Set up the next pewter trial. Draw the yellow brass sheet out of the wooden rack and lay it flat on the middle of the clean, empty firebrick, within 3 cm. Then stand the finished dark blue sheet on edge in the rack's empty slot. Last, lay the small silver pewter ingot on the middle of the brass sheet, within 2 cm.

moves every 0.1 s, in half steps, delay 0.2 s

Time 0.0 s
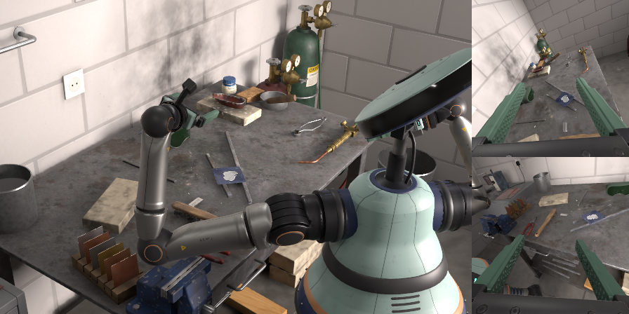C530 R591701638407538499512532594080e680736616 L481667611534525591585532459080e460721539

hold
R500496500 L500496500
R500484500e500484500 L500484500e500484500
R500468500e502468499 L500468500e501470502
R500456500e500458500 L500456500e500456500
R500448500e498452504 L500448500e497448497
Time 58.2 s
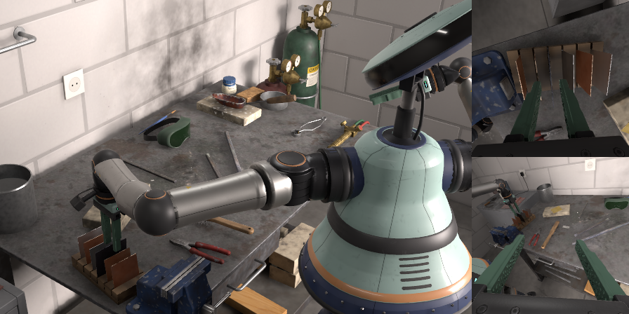C530 R591674638407538499512532594080e680709616 L430745568499600502430498572028e466675506

L524440543505498496500
L540446574508496491503
L552472598511494488500
L560498612514492488500
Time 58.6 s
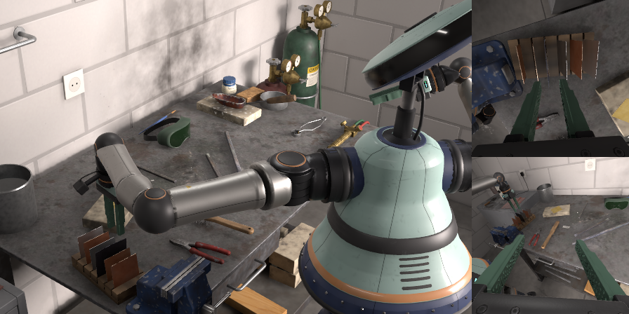C530 R591674638407538499512532594080e680709616 L433735575501600504430497571028e465675507

L563514617515492487500
L563522617515494487505
L562526615515494487500
L561526614515492487504
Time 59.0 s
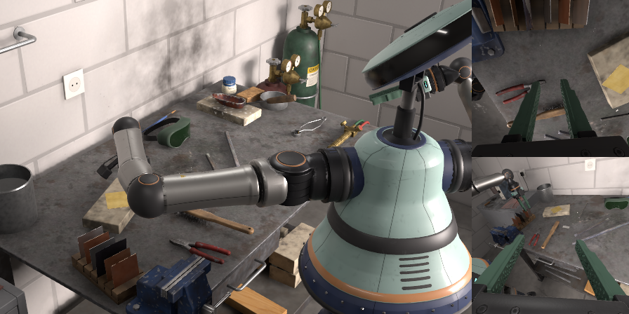C530 R591674638408538499512532594080e680709616 L446735598510599514426498567035e461674519

L561526617515492487500
L558528614515492487500
L560532612515492487500e497504579
L557540609514494488504
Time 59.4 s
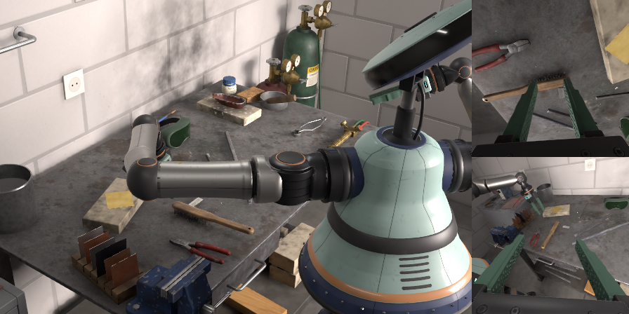C530 R591674638408538499512532594080e680709616 L460741623518595525422499563040e458675535

L550552602513494491500
L547572589512494492500
L534582571509496495500
L523580551507498496500
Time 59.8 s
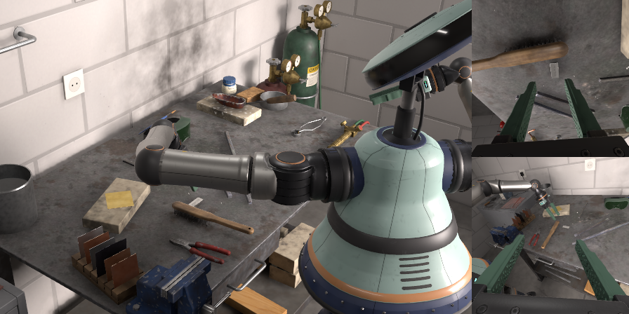C530 R591674638408538499512532594080e680709616 L473751646525591534419500559044e459677554

L515562532
L507540518
hold
L500506500
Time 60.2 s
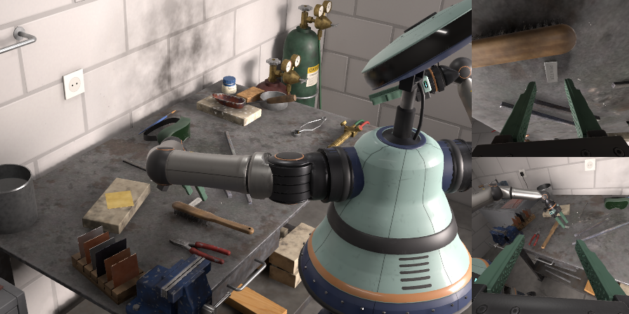C530 R591674638408538499512532594080e680709616 L478766656527588538418501557044e463685566

hold
L499500498
hold
hold
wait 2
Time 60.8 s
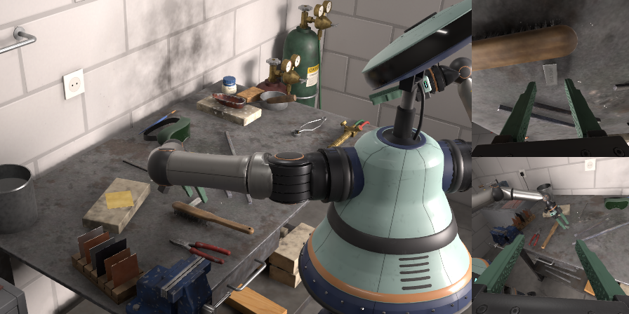C530 R591674638407538499512532594080e680709616 L478767656527588538418500557044e464686567

hold
L497504500
L497508500
L497512500
L497510500
L499510498502498499500
L500510500
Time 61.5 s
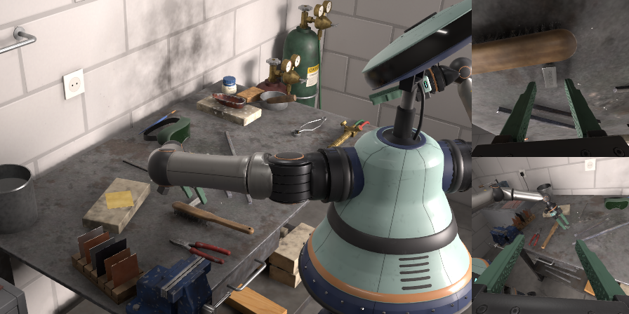C530 R591674638407538499512532594080e680709616 L478769656527588538418500557044e464687567

L500510500500500500500
L500510500
L500512500
L500500500
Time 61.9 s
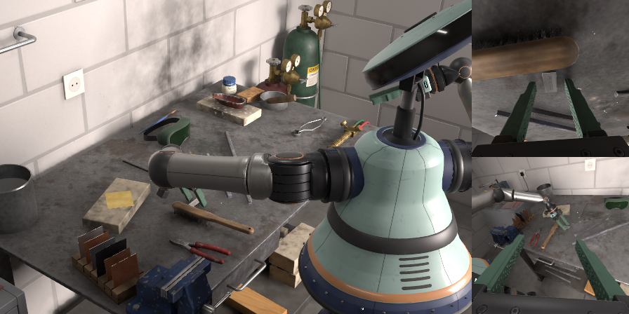C530 R591674638407538499512532594080e680709616 L478771656527588539418500557044e464688567

hold
hold
hold
hold
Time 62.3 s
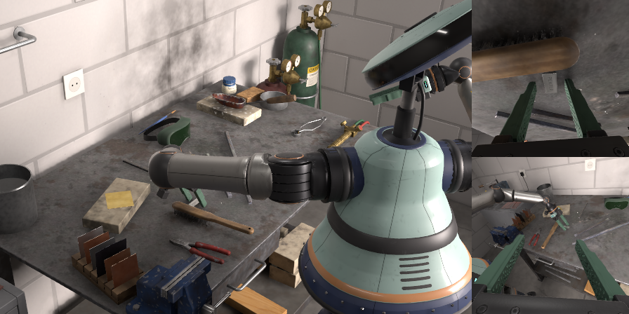C530 R591674638408538499512532594080e680710616 L478771656527588539418500557044e464688567

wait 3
L500498500500500500460
L500498500500500500460
L498498501500500500460
L498500501500500500467
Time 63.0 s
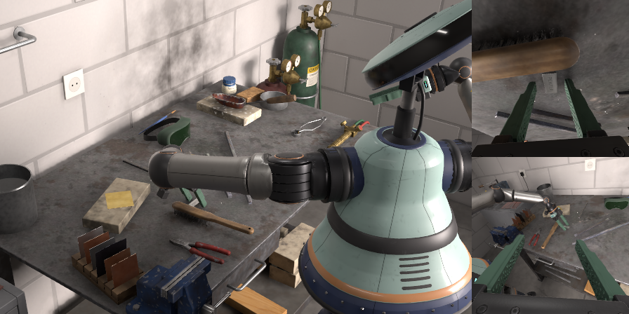C530 R591674638407538499512532594080e680709616 L478771656527588539418500557043e464688567

L500500500
hold
hold
L500492500
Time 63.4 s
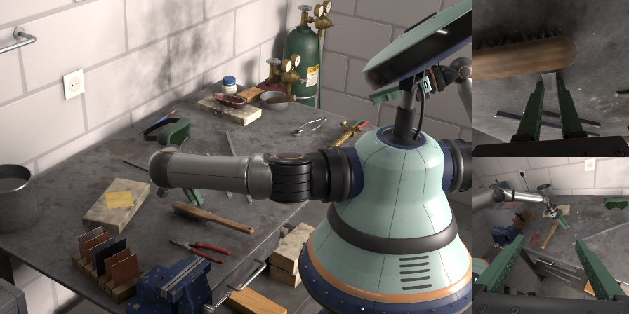C530 R591674638407538499512532594080e680709616 L478771656527588539418500557019e464688567

L500482500
L500464500
L502450499
L500446500
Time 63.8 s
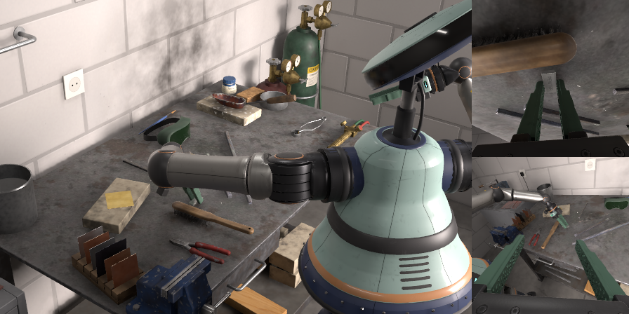C530 R591674638407538499512532594080e680709616 L478768656527588539418500557019e464687567

L500452500
L500472500
L500490500
hold
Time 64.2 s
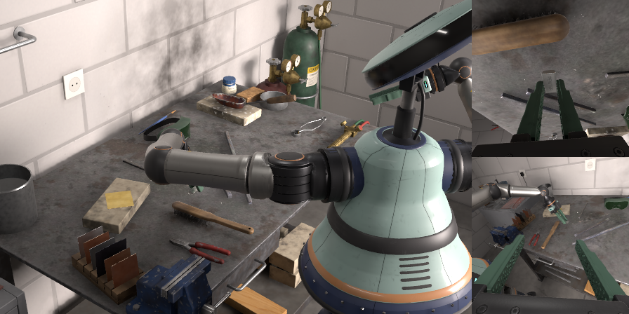C530 R591674638407538499512532594080e680709616 L478758656527588539418500557019e462683564

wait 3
L501500502
hold
hold
L500500500
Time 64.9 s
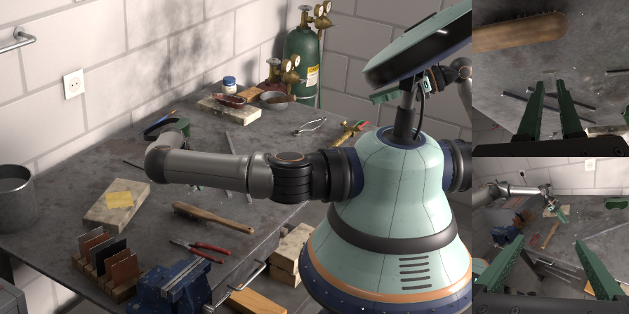C530 R591674638407538499512532594080e680709616 L478758656527588539418500557019e462683564

hold
L497498500500498500500
L485484497500496500500
L465468493500490500500
L433460489500480500500
L402462484500470500500e491482474
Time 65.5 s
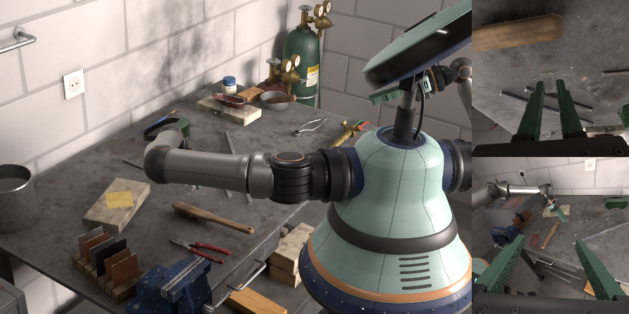C530 R591674638407538499512532594080e680709616 L475755656526588539417500555019e462683564

L382472483500460500500e492484478
L371486479500456500500e494492487
L370500480500456500500e499502496
L368510479500456500500e502506509
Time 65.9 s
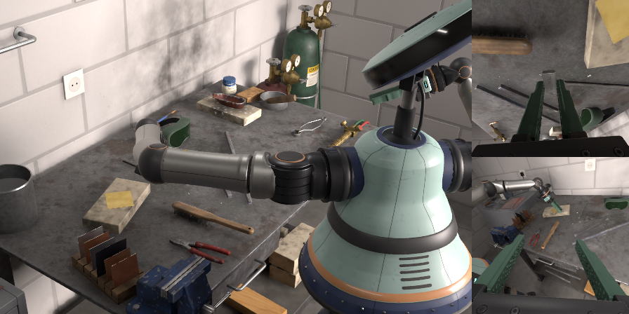C530 R591674638407538499512531594080e680709616 L454748653516588544406500533019e460679558

L387534481500462500500
L410552485501472502500
L441554490500482503500
L468544496
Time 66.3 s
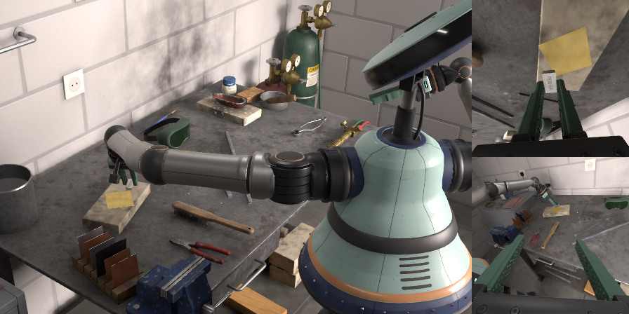C530 R591674638407538499512532594080e680709616 L427753649503588547400501504019e461681560

L489524499
L497508500
hold
hold
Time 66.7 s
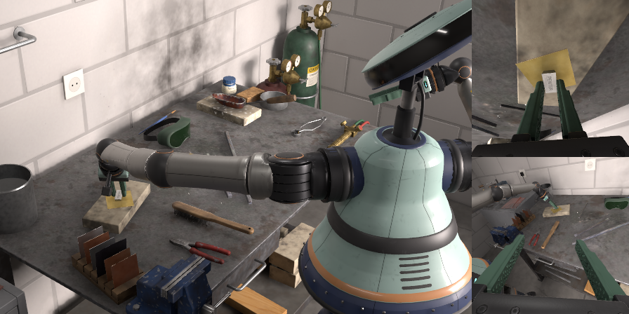C530 R591674638408538499512532594080e680709616 L421761648499588547400500498019e463686566

hold
L501504502
L501508502
L500510503502498499500
L500508503
L501508502500500500500
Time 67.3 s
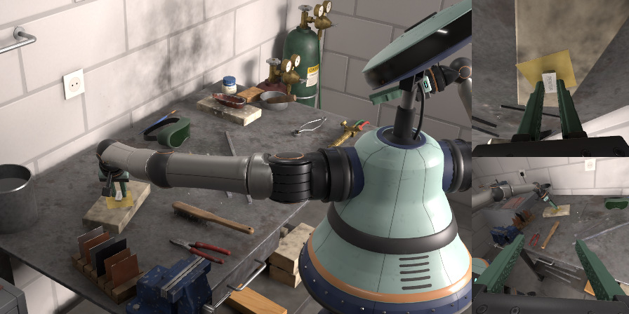C530 R591674638407538499512532594080e680709616 L421762648499588547400500498019e464687566

L501510502
L500510500
L500500500
hold
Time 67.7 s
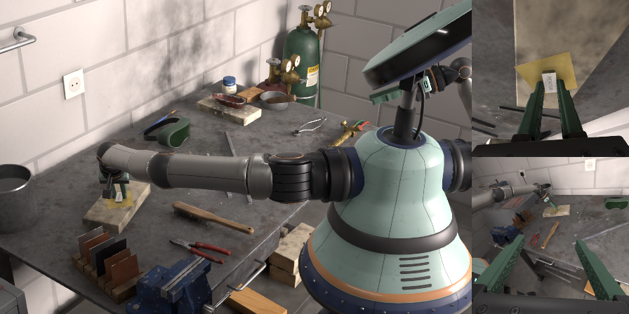C530 R591674638407538499512532594080e680709616 L421763648499588547400500497019e464688567

hold
L500500497
hold
hold
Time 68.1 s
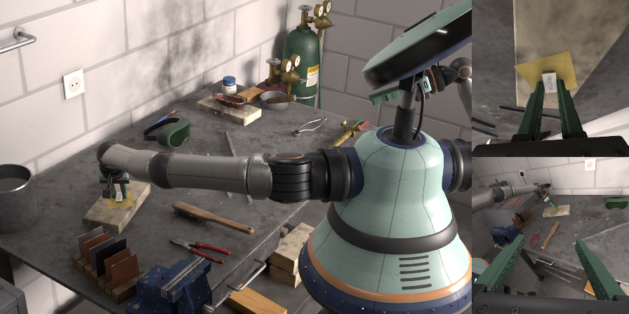C530 R591674638407538499512532594080e680709616 L421763649499588547400500498019e464688567

hold
L500500500500500500521
hold
hold
hold
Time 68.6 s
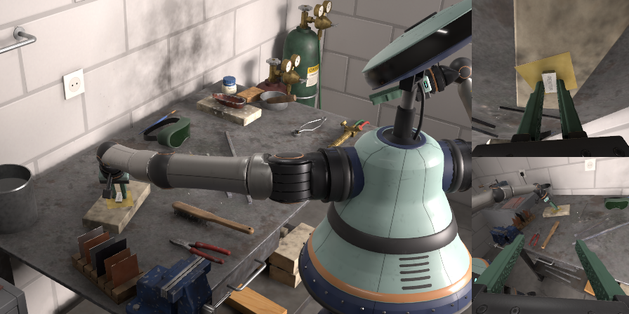C530 R591674638407538499512532594080e680709616 L421763648499588547400500498020e464688567

hold
hold
L500498500
L500492500
L502482499500500500520
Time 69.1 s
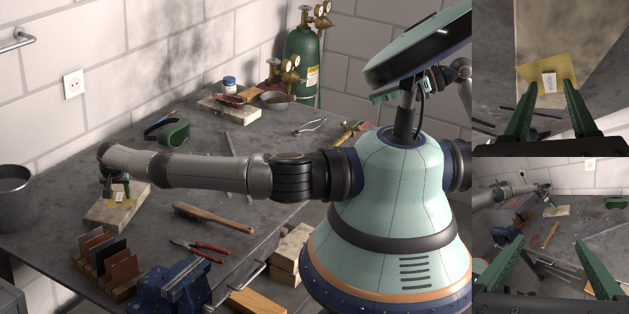C530 R591674638407538499512532594080e680709616 L421763648499588547400500498040e464688567

L500466494
L500448487500500500540
L500432476
L503424466
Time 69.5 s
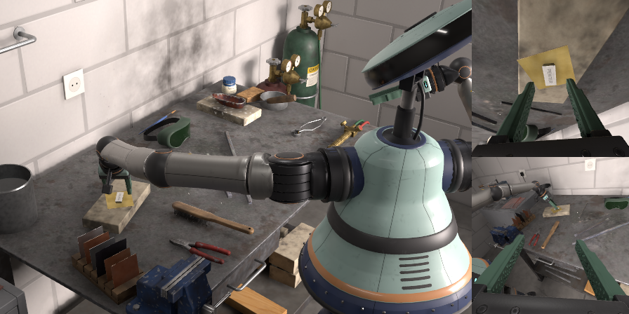C530 R591674638407538499512532594080e680709616 L421757647499588547400500498054e463686564

L502424459
L503432458
L501450465
L501466473
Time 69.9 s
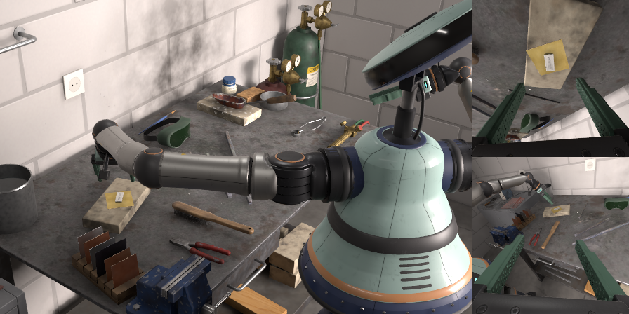C530 R591674638407538499512532594080e680709616 L421741640499588547400500498080e459678552

L501484486
hold
hold
hold
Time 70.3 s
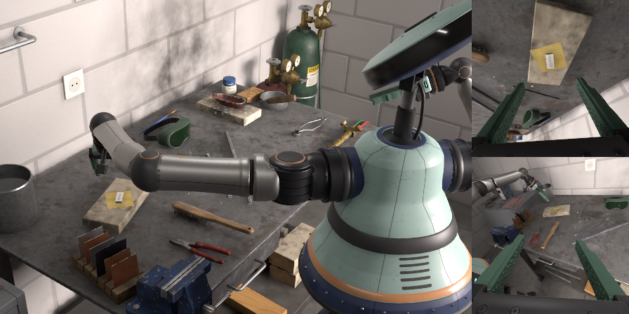C530 R591674638407538499512532594080e680709616 L421735635499588547400500498080e458676545

hold
hold
hold
hold
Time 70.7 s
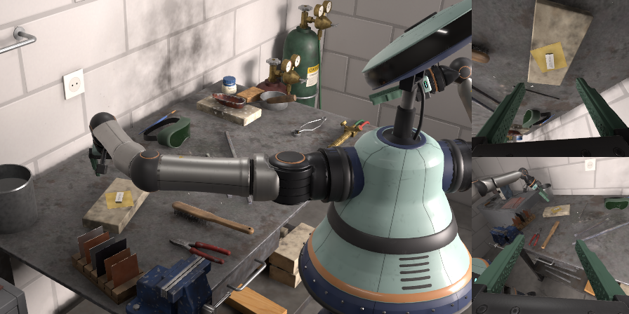C530 R591674638407538499512532594080e680709616 L421735635499588547400500498080e458676545

hold
hold
hold
hold
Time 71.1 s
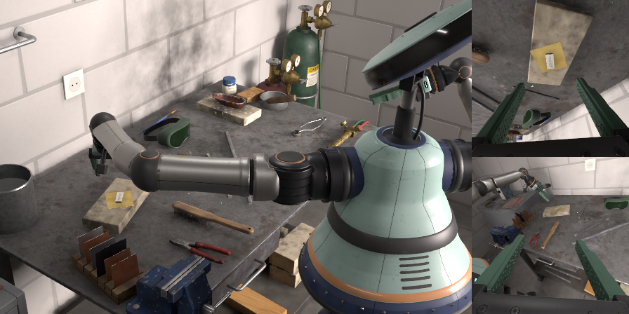C530 R591674638407538499512532594080e680709616 L421735635499588547400500498080e458676545

done
